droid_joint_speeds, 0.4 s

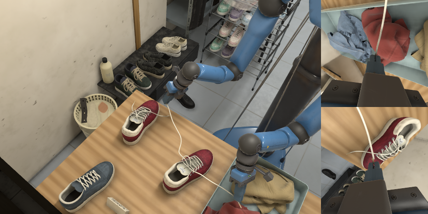R joints 3 11 115 -13 -103 -87, 546 -290 991, 37 -24 -90, 90 -16 41, 2. L joints -9 17 104 -29 -100 -88, 591 241 997, 38 42 -82, -92 4 -40, 1. Torso joints 720. Base. Camera 1045 342 2039, -35 -47 -81, -82 57 2

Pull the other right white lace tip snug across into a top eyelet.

[0.08, 0.31, -0.39, 0.01, 0.19, -0.48, 1.00, 0.24, -0.05, 0.12, 0.15, 0.04, -0.19, 1.00, 0.000, 0.000, 0.000, 0.000]
